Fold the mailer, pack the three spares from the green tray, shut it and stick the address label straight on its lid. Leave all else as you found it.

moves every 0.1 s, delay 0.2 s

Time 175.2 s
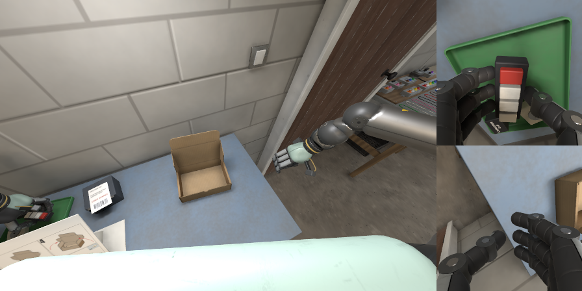C553 R566639327462593502408463493007t500487645i523512646m500512646r477512646e640552270 L326654286487599504488502401030t500524645i523477646m500477646r477477647e355552219 E497552

L543489521505517498500e501501495
L544492521506518498500
L543492521506518498500
L543491521506518498500
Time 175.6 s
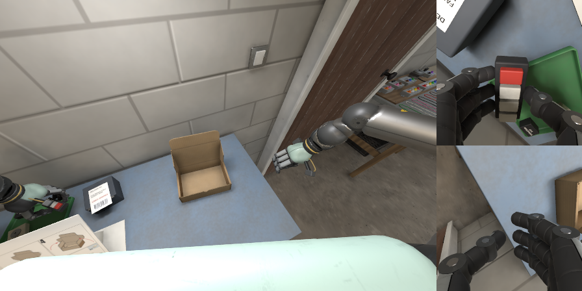C553 R566639327462593502408463493007t500487645i523512646m500512646r477512646e640552270 L343650294490599513467509406030t500524645i523477646m500477646r477477647e356553216 E497552

L544491521505518498500
L545492520505518498500
L547492519505519498500
L549493516504518498500
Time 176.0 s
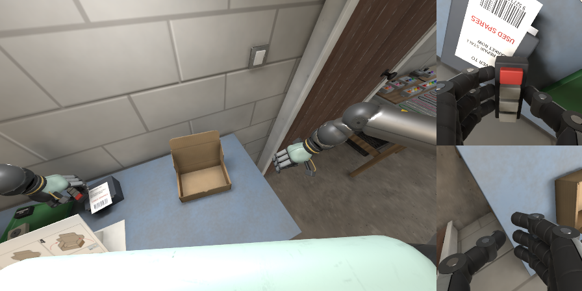C553 R566639327462593502408463493007t500487645i523512646m500512646r477512646e640552270 L364646305498597523441518421030t500524645i523477646m500477646r477477647e355553218 E497552

L552495512503518499500
L552497508502516499500
L553497504500515500500
L554499499499513501500
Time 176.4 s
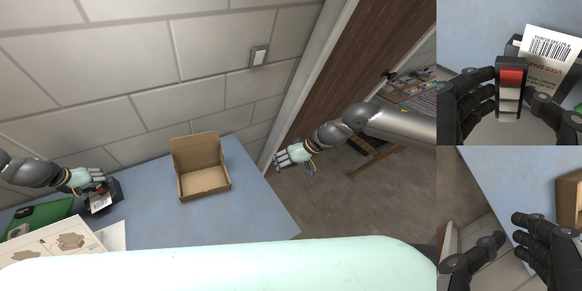C553 R566639327462593502408463493007t500487645i523512646m500512646r477512646e640552270 L387644310506596526423521440030t500524645i523477646m500477646r477477647e354554224 E497552

L553501496498512501500
L554502494498512501500
L554502493498512502500e505506546
L553502492497511502500e510504553
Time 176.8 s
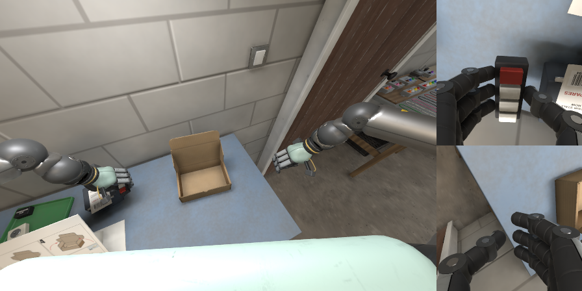C553 R566639327462593502408463493007t500487645i523512646m500512646r477512646e640552270 L408645309508597523414518453030t500524645i523477646m500477646r477477647e355557238 E497552

L553502494497511502500
L554503494497511502500
L555502497498510502500e531504568
L553501503499507503500e538491572
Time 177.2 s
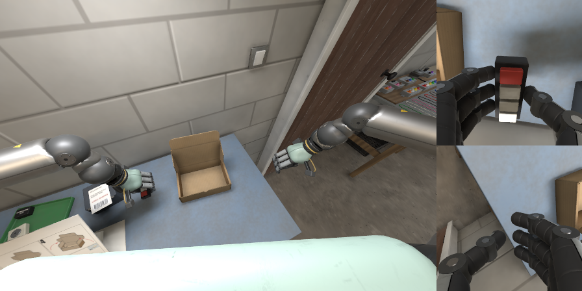C553 R566640327462593502408463493007t500487645i523512646m500512646r477512646e640552270 L431647306509598517406514467030t500524645i523477646m500477646r477477647e361560263 E497552

L551501509499504503500e550479572
Re499502501 L550501514499502504500e559473568
L548500518499501504500e565474559
L546500520500500504500e566475547
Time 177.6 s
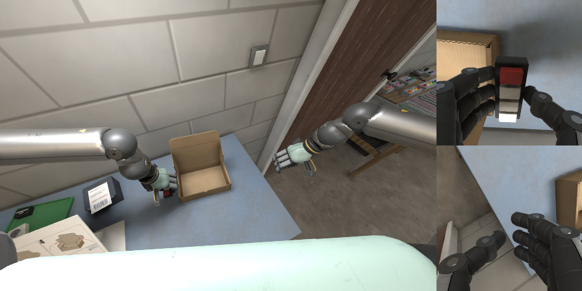C553 R566639326462593502408462493007t500487645i523512646m500512646r477512646e640552269 L454647309505599515404509474030t500524645i523477646m500477646r477477647e381552293 E497552

L543503522500499504500e561485536
L531507526500499504500e547498524
L517510528499500503500
L505506518
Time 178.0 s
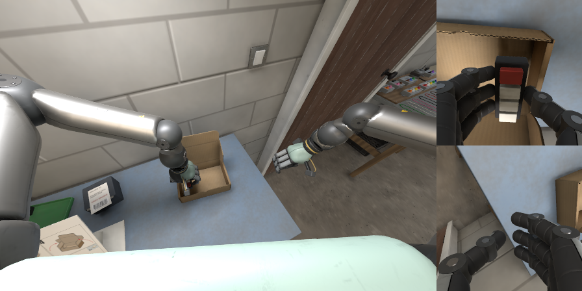C553 R566640326462592502408462493007t500487645i523512646m500512646r477512646e639553269 L472650321497599514404501473030t500524645i523477646m500477646r477477647e406546310 E497552

L500503506500500500500
hold
hold
hold
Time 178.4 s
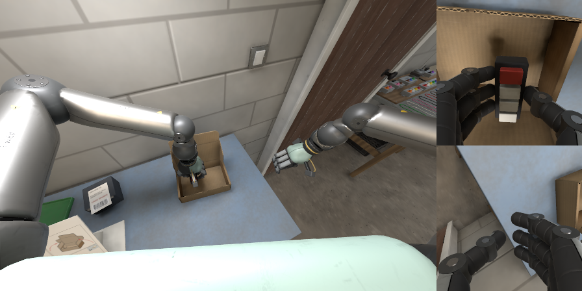C553 R566640326462593502408462493007t500487645i523512646m500512646r477512646e640553269 L473652324497599513404500473030t500524645i523477646m500477646r477477647e410547311 E497552

hold
L498499499
hold
L498500498
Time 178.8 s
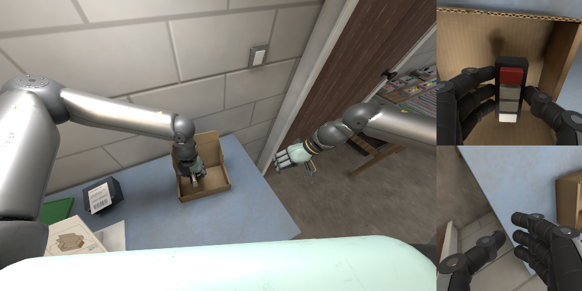C553 R566640326462593502408462493007t500487645i523512646m500512646r477512646e639553269 L473652324497599513404500473030t500524645i523477646m500477646r477477647e409547311 E497552

hold
hold
hold
L500511500
L500523500
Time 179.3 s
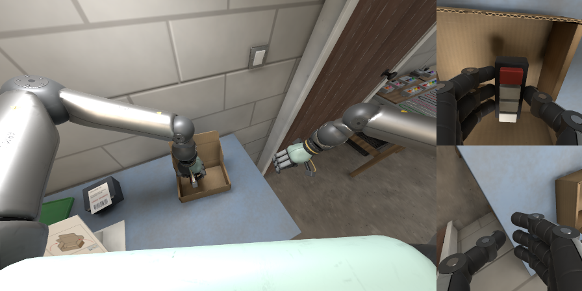C553 R566640326462593502408462493007t500487645i523512646m500512646r477512646e639553269 L472652324497599513404500473030t500524645i523477646m500477646r477477647e409548311 E497552

L500531499
L500533500
L500528500e507516502
L500521499
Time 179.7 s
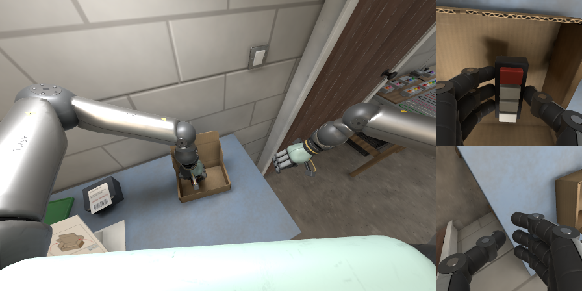C553 R566640326462593502408462493007t500487645i523512646m500512646r477512646e639553269 L473664324497599513404500473030t500524645i523477646m500477646r477477647e411556312 E497552

L500517499
L499515499t500493498i500503500m500503500r500504499
L499509499t500498500i500501500m500501500r500501500
L499502499t500501500i500499500m500499500r500499500
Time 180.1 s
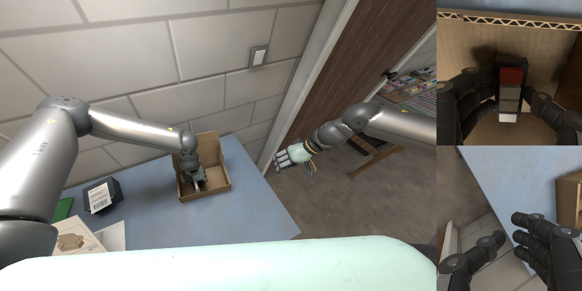C553 R566640326462592502408462493007t500487645i523512646m500512646r477512646e639553269 L473673324497599513404500473030t500524645i523476646m500477646r477477647e413561312 E497552

hold
Lt500501500m500499500r500499500
Li500498500m500499500r500499500
Lt500503500i500496500m500497500r500497500
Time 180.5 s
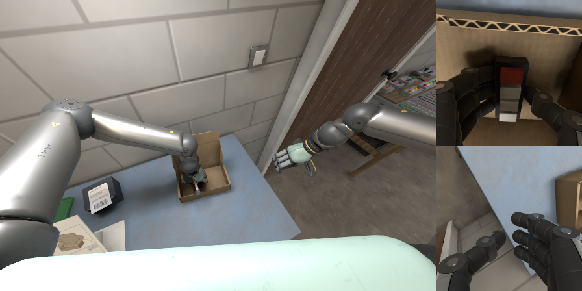C553 R566640326462593502408462493007t500487645i523512646m500512646r477512646e639553269 L473673324497599513404501473033t500526645i523476646m500476647r477476647e413561312 E497552

Lt500506500i500492501m500495500r500494500
Li500491501
Lt500503500i500491501
Li500492501m500498500
Li500493501
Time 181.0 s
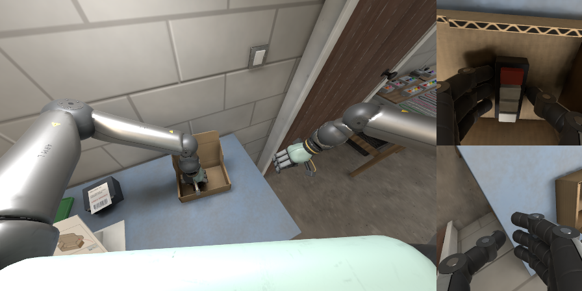C553 R566640326462593502408462493007t500487645i523512646m500512646r477512646e639553269 L473673324497599513404501473042t500531645i523471646m500471647r477471647e413561312 E497552

hold
hold
L499486499
L499471499i500497501
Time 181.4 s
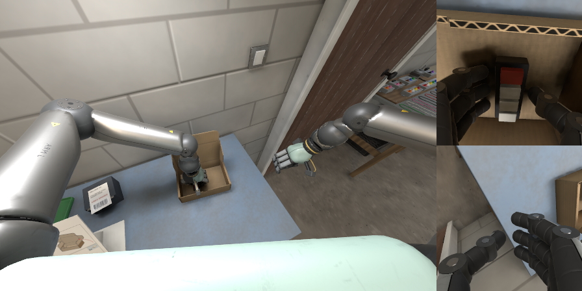C553 R566640326462593502408462493007t500487645i523512646m500512646r477512646e639553269 L473673324497599513404501473044t500531645i523466647m500470647r477470647e413561312 E497552

L499458499i500503500
L497453495i500505500e495469498
L490458482501500499500i500505500
L480470469501501497500
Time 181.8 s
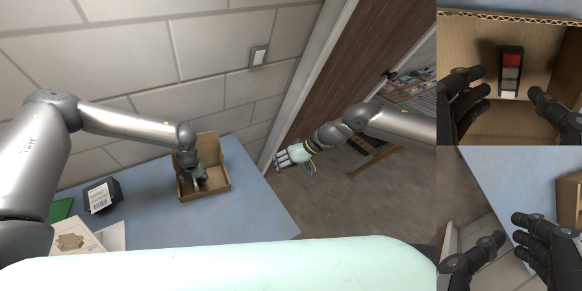C553 R566639326462593502408462493007t500487645i523512646m500512646r477512646e639553269 L473657324497599513404501473044t500531645i523466647m500470647r477470647e410551311 E497552

L466484467500501496500
L454494472500501495500
L448499476500500495500e436502454
L448499480500500495500t500502500i500499500m500499500r500499500e439503445
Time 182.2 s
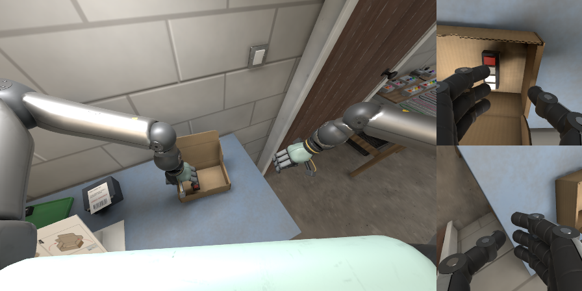C553 R566639326462592502408462493007t500487645i523512646m500512646r477512646e639552269 L457649310504599515404508475044t500531645i523469647m500470647r477470647e390547301 E497552

L448498485501498495500t500505500i500496500m500495500r500495500e442505436
L447498491501496496500t500508500i500492500m500492500r500492500
L445498497502494497500t500511500i500490500m500489500r500489500
L445498502502493497500t500510500i500491500m500490500r500491500
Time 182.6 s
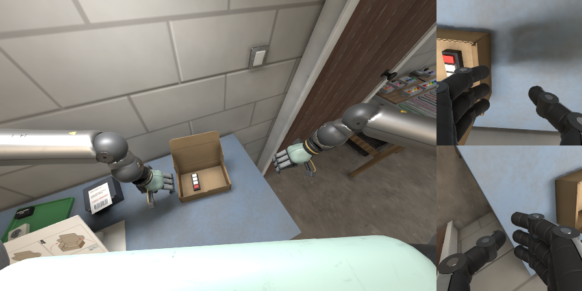C553 R566640326462593502408462493007t500487645i523512646m500512646r477512646e640553270 L437649306509598516405513472051t500535645i523466647m500467647r477466647e366550274 E497552

L446498504502492498500
L447497506502492498500
L447497506503492498500m500499500
L446497505503492498500r500499500
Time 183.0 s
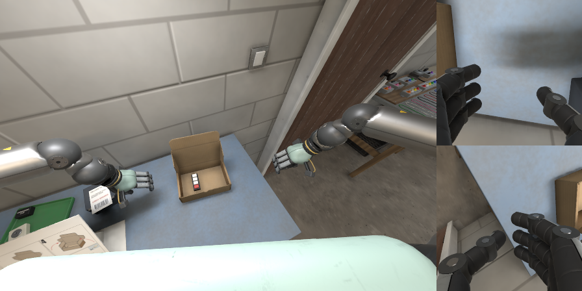C553 R566640327462593502408462493007t500487645i523512646m500512646r477512646e640553270 L411648309510597521410518461069t500544645i523458647m500457647r477458647e355554245 E497552

L446497503502492499500
L446498501502493499500e501509467
L447499497501494499500e502511469
L447500493500494500500
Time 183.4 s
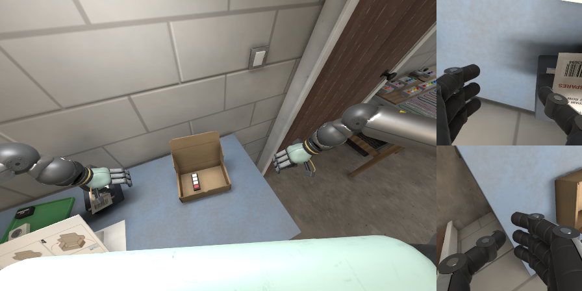C553 R566640327462593502408462493007t500487645i523512646m500512646r477512646e640553270 L390647310510596525414521453069t500544645i523458647m500457647r477458647e354557227 E497552

L449500488500495501500
L450501484499496502500
L451502479498497503500e503504484
L452503476497498503500e504506483
